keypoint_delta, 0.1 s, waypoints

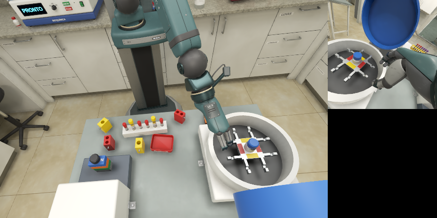R 139 471 242, 26 96 0, 16 -5 -99, 56, tips 15 11 124, 24 82 125, 6 82 125. Base. Camera 669, -7 80 60, 100 8 0

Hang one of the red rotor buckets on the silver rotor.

R431489519467507488473505498t500501500i500500500m500500500 B500500500
